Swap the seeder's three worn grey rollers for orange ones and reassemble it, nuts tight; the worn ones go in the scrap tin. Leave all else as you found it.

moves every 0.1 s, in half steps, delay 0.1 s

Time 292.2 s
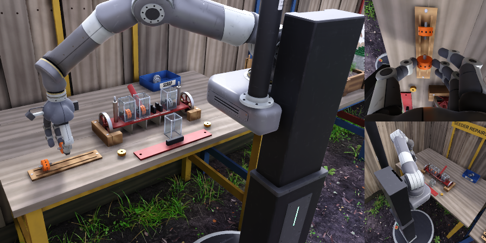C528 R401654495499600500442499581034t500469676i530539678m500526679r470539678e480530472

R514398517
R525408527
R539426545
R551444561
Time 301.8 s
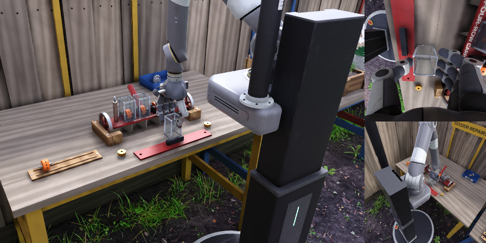C528 R496659554500600500440500580057t500460676i530539678m500540678r470540678e505495526

Rt500505500i500495500m500495500r500495500
Rt500501500i500499500m500499500r500499500
Rt500505499i500497500m500498500r500499500
Rt500509498i500495499m500496499r500497499
Rt500512497i500493499m500494499r500495499
R500488500i500493498
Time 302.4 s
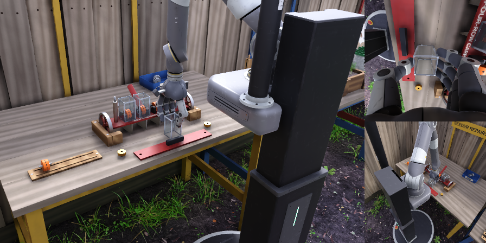C528 R496659554500600500440500580049t500464676i530535678m500536678r470535678e505495526

R500464500t500512497i500492498m500492498r500494499
R500438500
R502416499
R499408503m500493499
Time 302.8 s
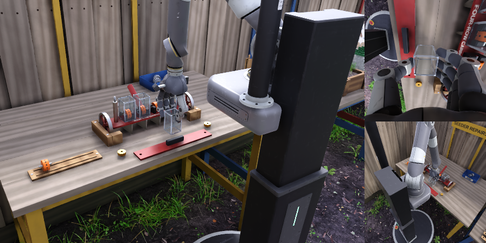C528 R495651554499600500440500580048t500464676i530534678m500535678r470534678e508490520

R493412511
R484428525
R471450542
R457470559499502498500e479514503
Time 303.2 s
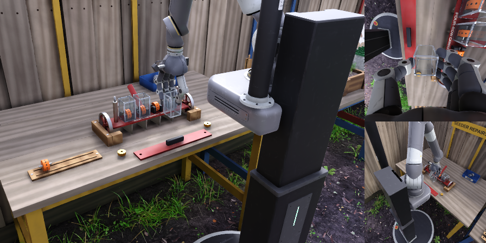C528 R494633556499600500440499580048t500464676i530534678m500535678r470534678e518480508

R446486574e458530519
R443496578
R447500573
R457504559
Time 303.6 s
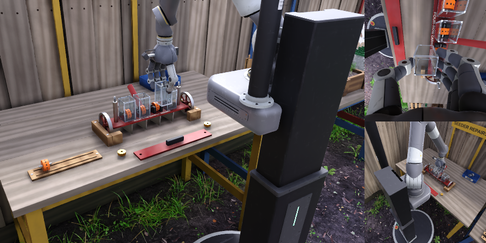C528 R483629571500600499441501581048t500464676i530534678m500535678r470534678e511486512

R470506540
R482514524
R493526511
R498526505
